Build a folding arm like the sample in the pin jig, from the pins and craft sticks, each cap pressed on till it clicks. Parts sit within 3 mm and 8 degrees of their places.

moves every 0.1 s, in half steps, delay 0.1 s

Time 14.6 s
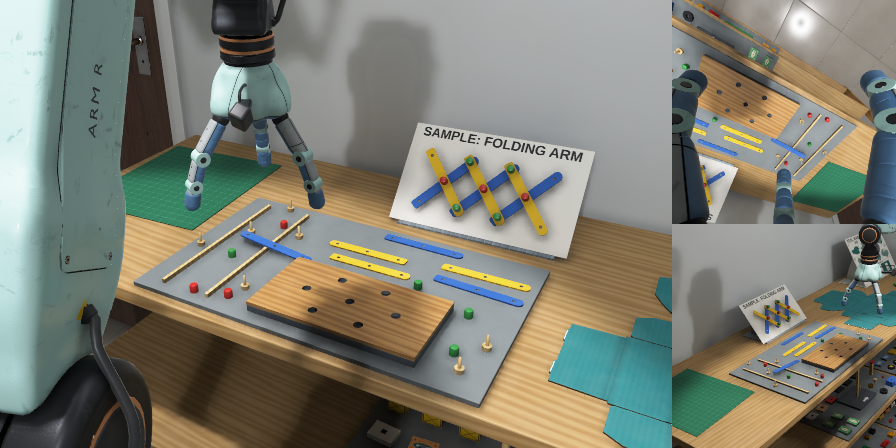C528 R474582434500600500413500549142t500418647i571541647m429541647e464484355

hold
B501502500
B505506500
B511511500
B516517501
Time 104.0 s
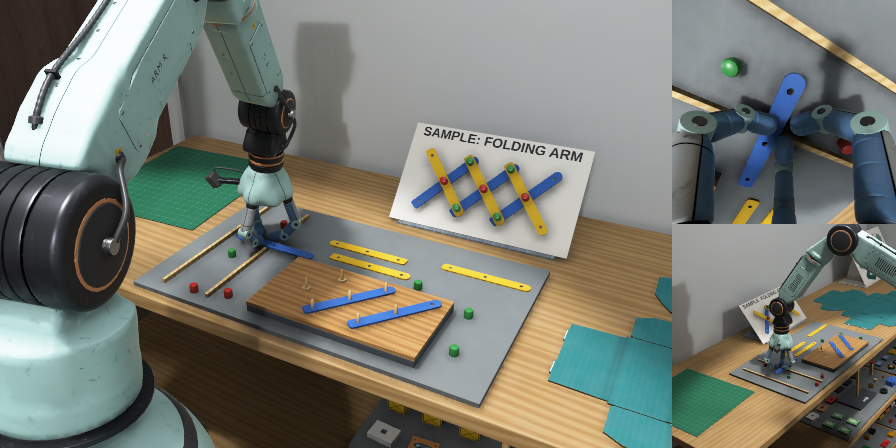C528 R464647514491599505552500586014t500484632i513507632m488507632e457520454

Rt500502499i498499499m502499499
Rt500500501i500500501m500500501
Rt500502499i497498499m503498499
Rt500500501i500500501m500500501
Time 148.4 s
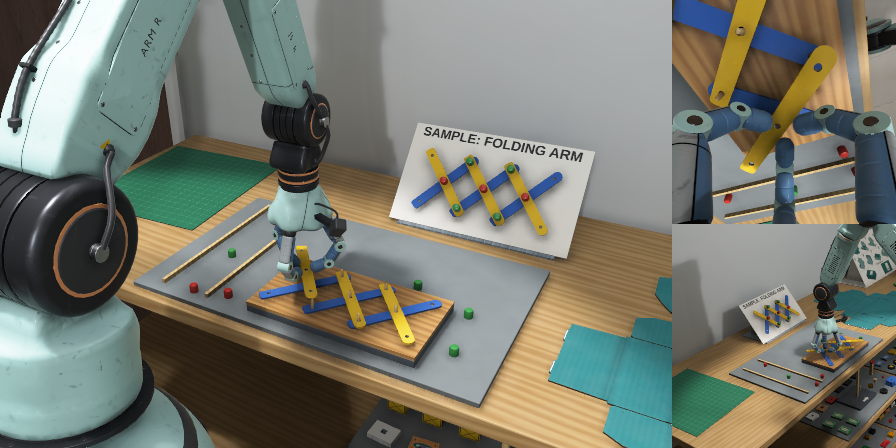C528 R484637471500600500402500482021t500480633i514509632m485509632e465499433

hold
hold
R500506500
R500510500
R500510500
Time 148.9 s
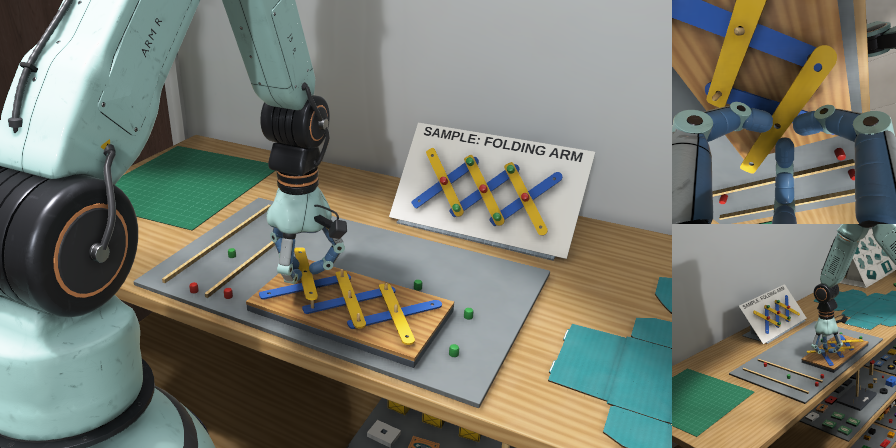C528 R484638471500600500402500481021t500480633i514509632m485509632e465500434

R500510500
R500510500
R500508500
hold
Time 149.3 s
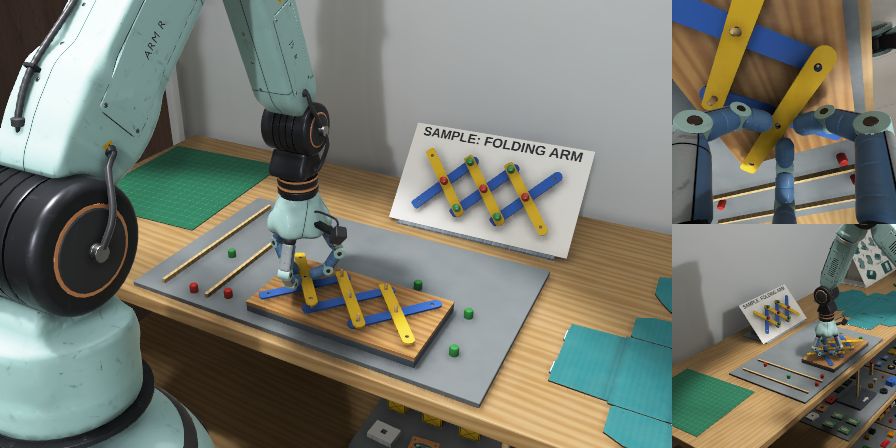C528 R484640471500600500402500481021t500480633i514509632m485509632e466501435

hold
hold
R500504500
R500510500
R500512500
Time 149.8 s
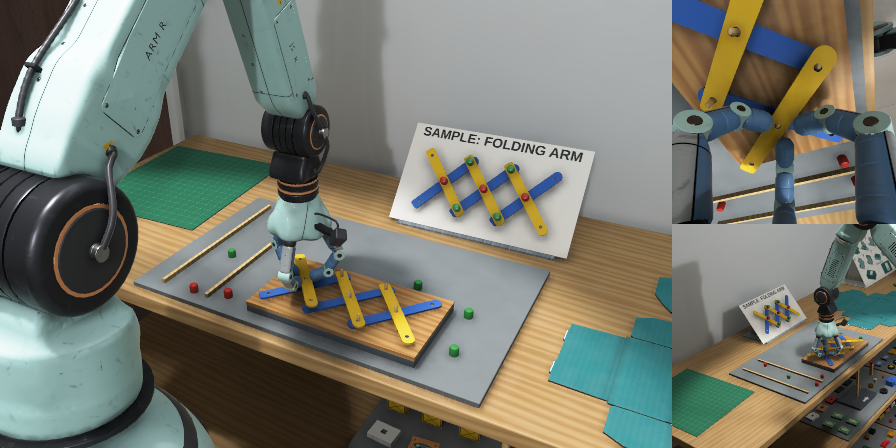C528 R484641471500600500402500481021t500480633i514509632m485509632e466502435

R500510500
R500506500
R500504500
hold
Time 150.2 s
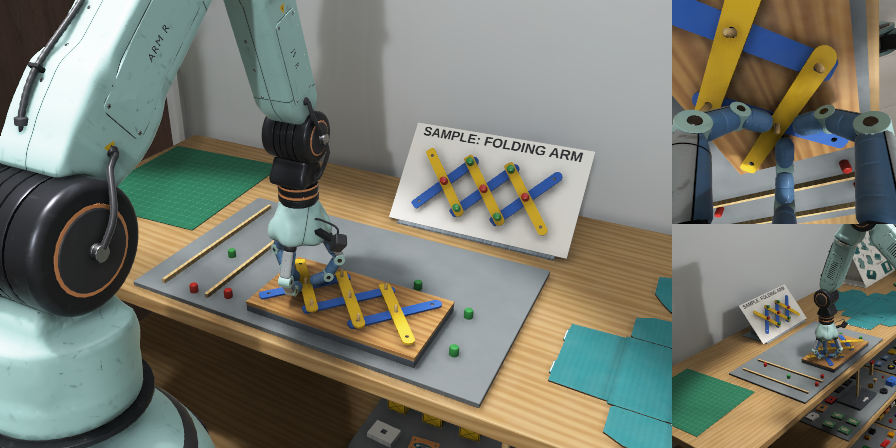C528 R484643471500600500402500481021t500480633i514509632m485509632e467503437

hold
Rt500503499i498498499m502498499
Rt500501500i499499500m501499500
Rt500499500i501501500m499501500
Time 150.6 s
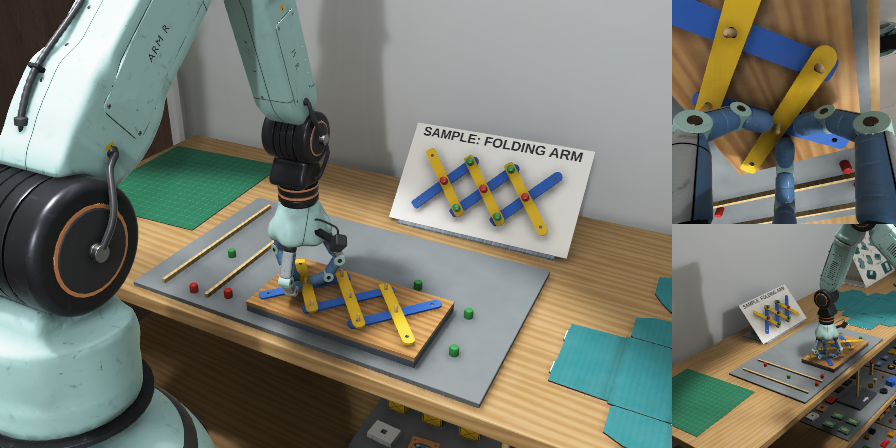C528 R484643471500600500402500481020t500480633i514510632m485510632e467503437

Rt500496500i504502500m496502500
Rm496502500
Rt500498500i504502500m496501500
Ri503501500
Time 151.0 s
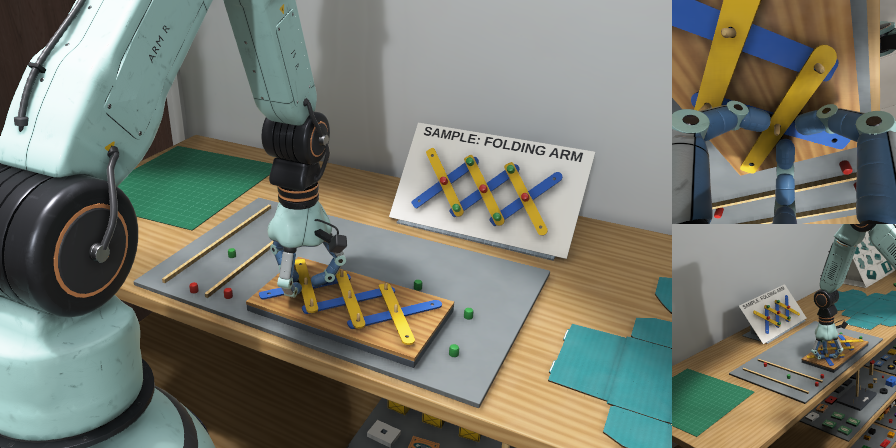C528 R484643471500600500402500481026t500477633i516511632m483511632e467503437

hold
hold
R500498500i501500501m499500501
R500494500
R498480501
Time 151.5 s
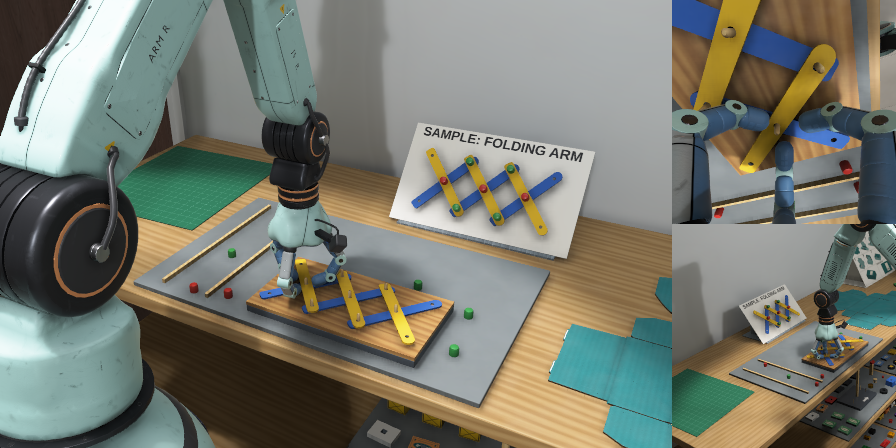C528 R484643471500600500402500481030t500477633i519512632m481511632e467503437

R493468508i500499500
R471468531500504500500
R447476555500508500500
R429488572500508500500
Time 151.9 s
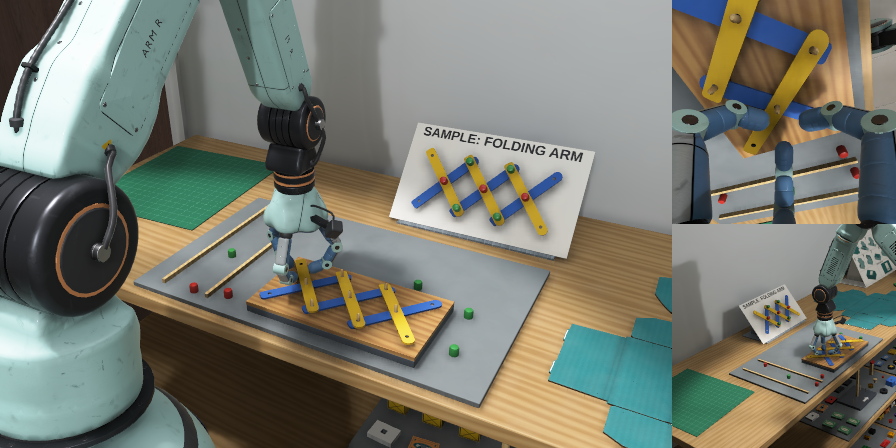C528 R481637474500600500402500483030t500477633i520512633m480511633e463500435

R424498578500510500500
R424504578500510500500
R423508577501510502500
R429514569501508502500
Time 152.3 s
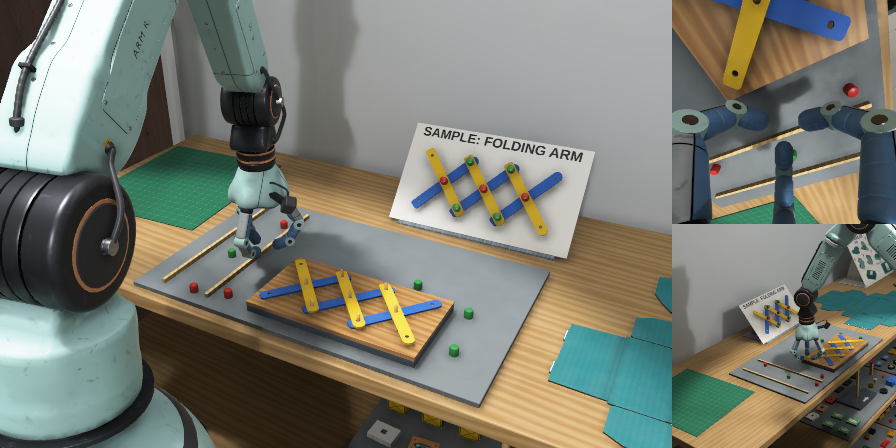C528 R465636490500600500401500490030t500477633i520511633m480511633e454503442

R442516559500508500500
R461518541
R476518524501502502500
R490512510501502502500
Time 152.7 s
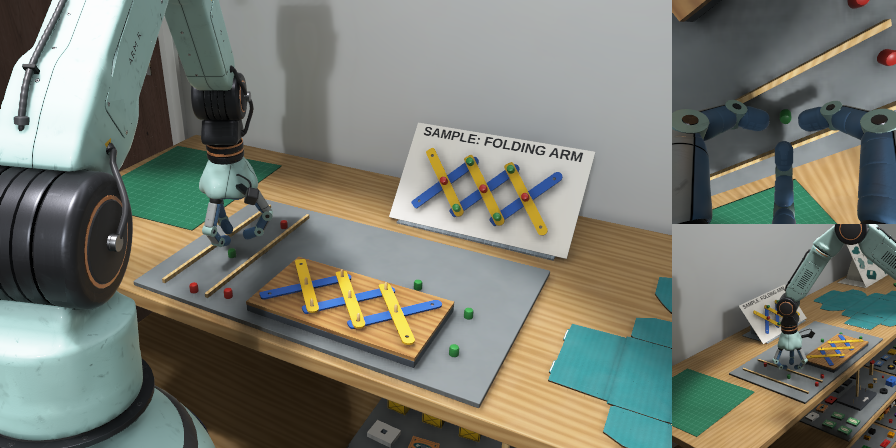C528 R452639503501600499400501495030t500477633i520511633m480511633e448509449

hold
hold
hold
R500514500t500505500i496498500m504498500
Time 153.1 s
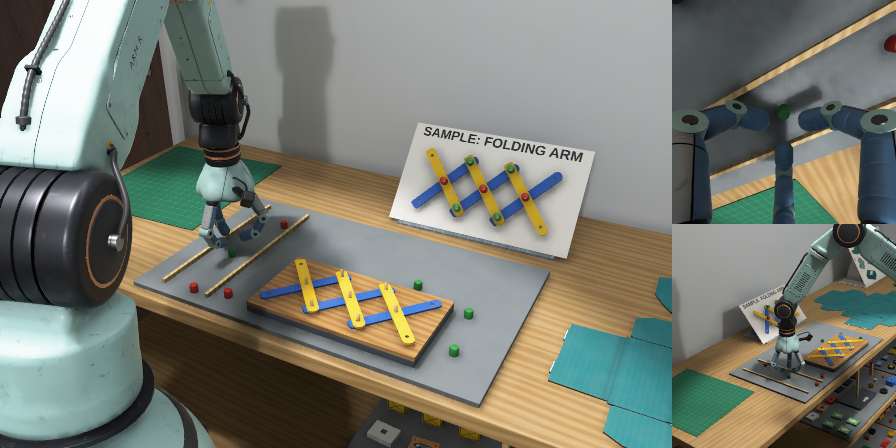C528 R451641504500600500400500496030t500477633i520511633m480511633e447511450

R498528501t500503499i497498499m503498499
R498530501t500504500i497498500m503498500
R500526500t500501499i498499499m502499499
R500518500t500501500i499500500m501500500
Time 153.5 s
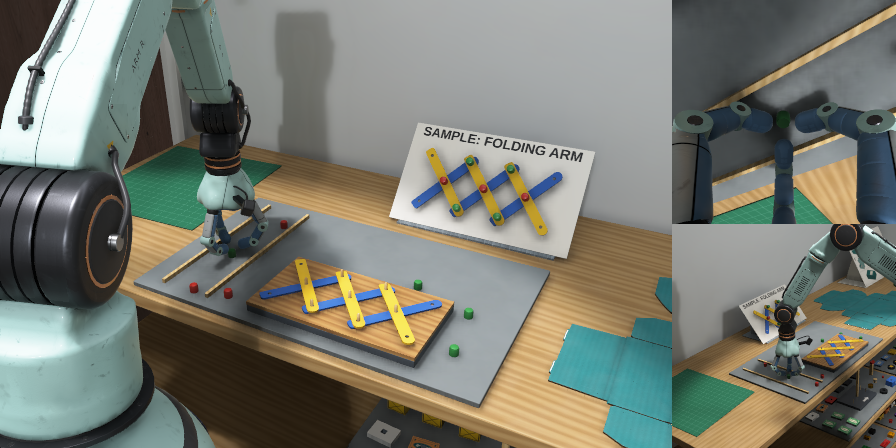C528 R451646505500600500400500496023t500480632i517510632m483510632e447514452

R500510500t500501499i497499499m503499499
Rt500499500i500500501m500500501
R500502500t500500501
Rt500500501
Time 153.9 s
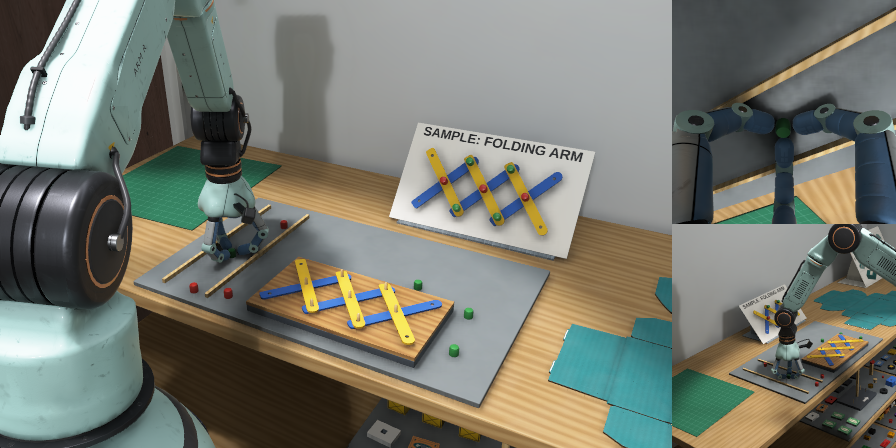C528 R451648505500600500400500496021t500481632i515509633m485509633e448516454

hold
Rt500505500i495497500m505497500
hold
Rt500505500
Rt500505500i495497500m505497500
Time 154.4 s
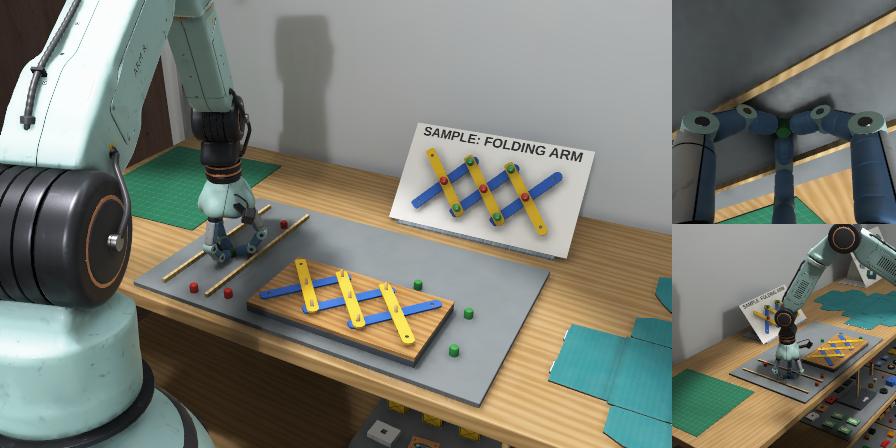C528 R451648505500600500400500496012t500485633i512507633m488507633e448516454

Rt500500499i499499499m501499499
Rt500501497i496498496m504497496
Rt500504496i493496494m507496494
Rt500506496i492496494m508495494
R500498500m507496495
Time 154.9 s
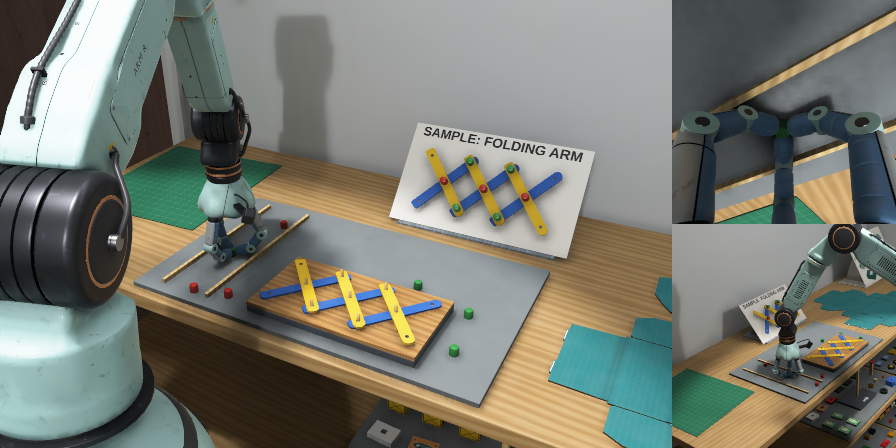C528 R451648505500600500400500496009t500486632i510506632m490506632e448516454

R502492499t500505497
R503484498i494496496
R510478490500498500500
R518474478
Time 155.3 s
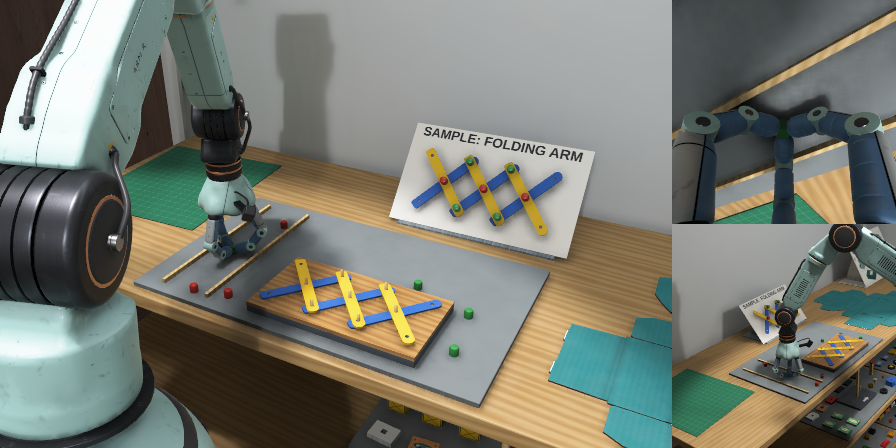C528 R451647504500600500400500496009t500487632i510506632m490506632e448514453

R534470455500496500500
R549468436500492500500
R560472424500490500500
R565476418500492500500
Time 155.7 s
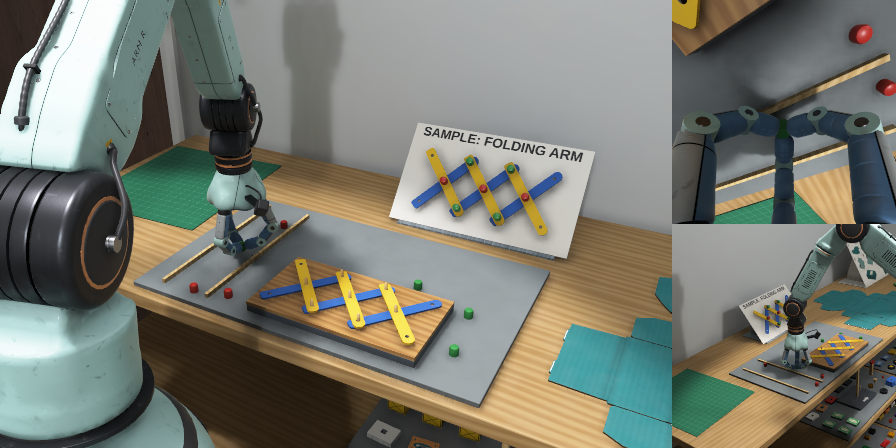C528 R458640495500600500400500492009t500487632i510506632m490506632e451507446

R565482415497492500500
R565486415497490500500
R567490417499490498500
R563492419500492500500
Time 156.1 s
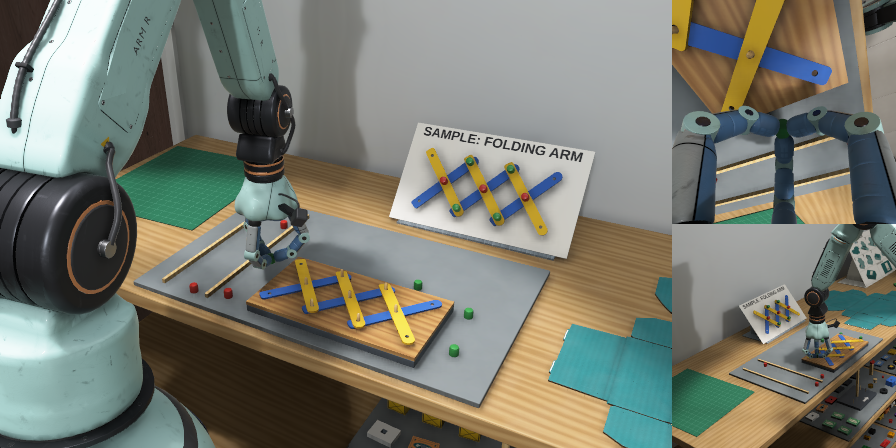C528 R473636477499600500401499485009t500487632i510506632m490506632e459499435

R558498426500492500500
R550504437499492498500
R535508457
R522510473499498498500
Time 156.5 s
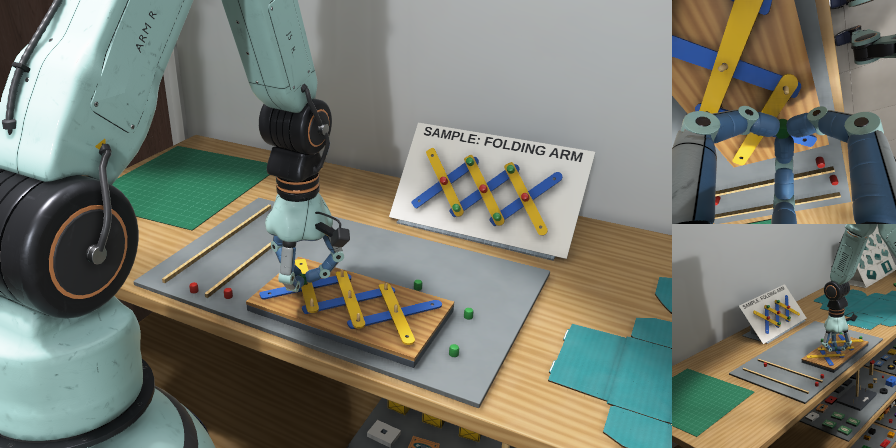C528 R485636461499600501402500479009t500487632i510506632m490506632e466495428

R510508487
hold
hold
hold
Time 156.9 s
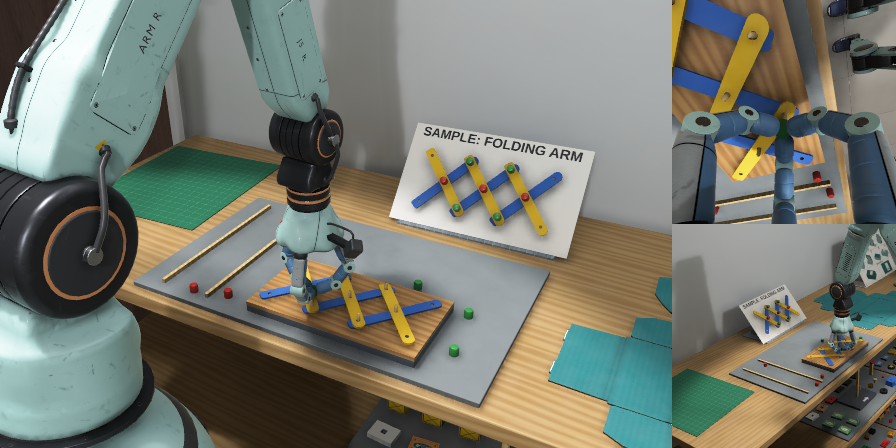C528 R488637457500600500402500478009t500487632i510506632m490506632e468496427

R499504498
R497508500
R497510500
R500510500
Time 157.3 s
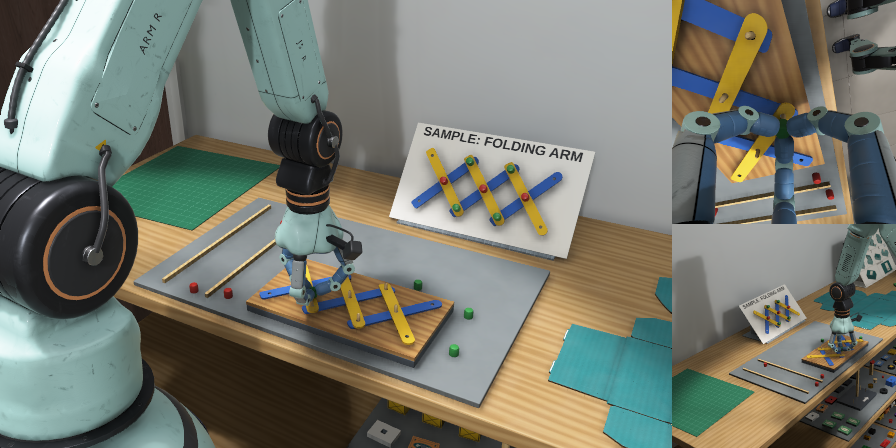C528 R488638457500600500402500478009t500487632i510506632m490506632e468496427

R500512500
R500512500
R500510500
R500506500
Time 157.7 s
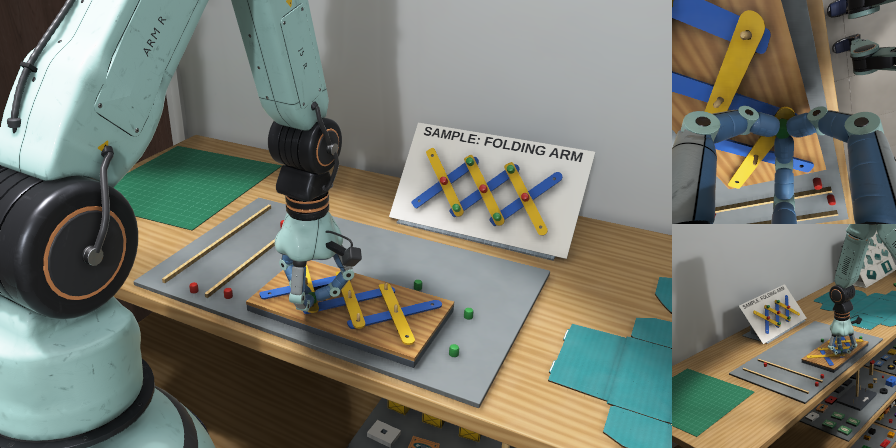C528 R488641457500600500402500478009t500487632i510506632m490506632e469498429

hold
Ri494495496m506495495
hold
hold
R500502500t500511492i486491488m515490487
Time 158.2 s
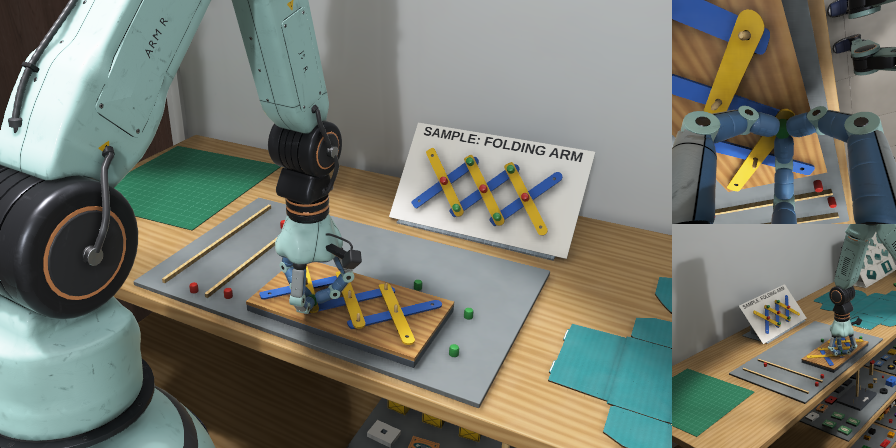C528 R488641457500600500402500478009t500487632i510506632m490506632e469498430

R500504500t500520484i476486475m524485474
R500508500t500525478i471483464m529482463
R500512500
R500520500
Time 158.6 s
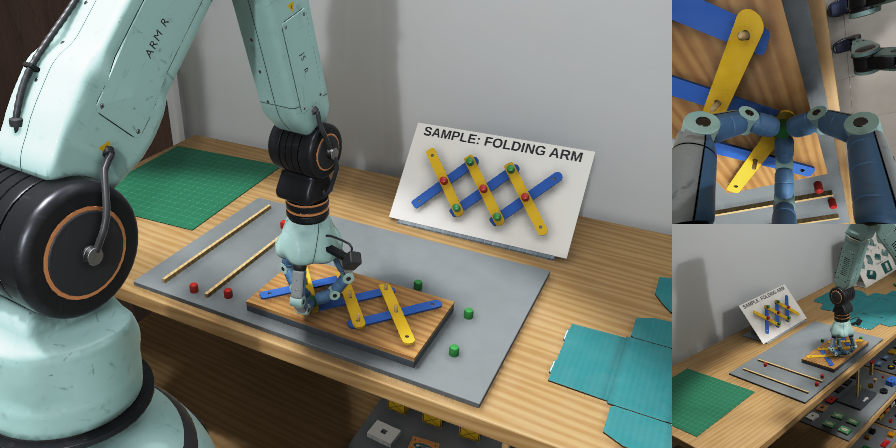C528 R488642457500600500402500478008t500487631i510506631m490506632e470499430

R499526498
R499526498i470483464m530482464
R499524498
R500514500
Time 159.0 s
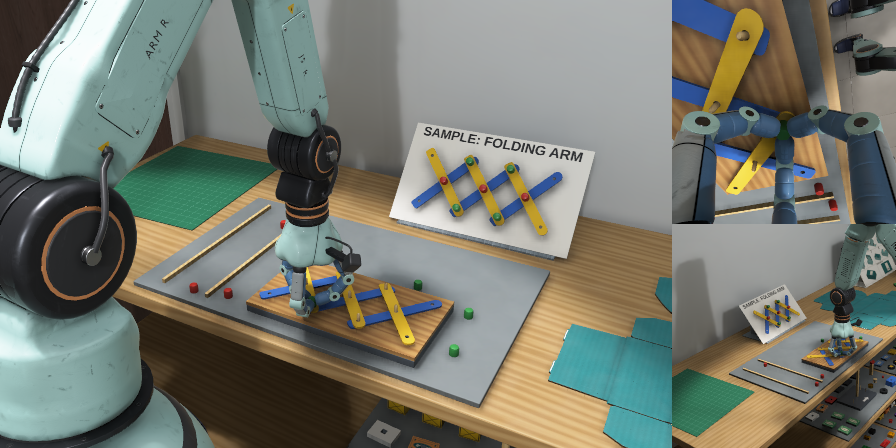C528 R488643457501600501402501478009t500487630i511506631m490507631e470499431

R500506500
R500498500
R500492500
hold
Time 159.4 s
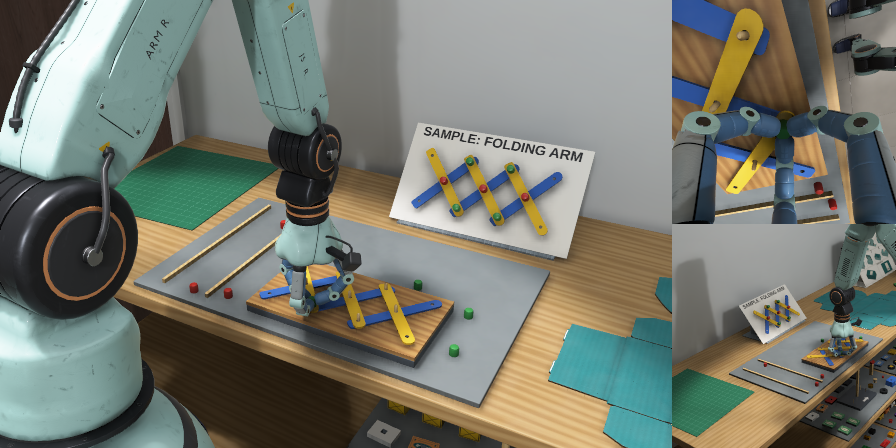C528 R488642457500600500402500478008t500488631i510506632m490507632e470499430

hold
hold
hold
hold
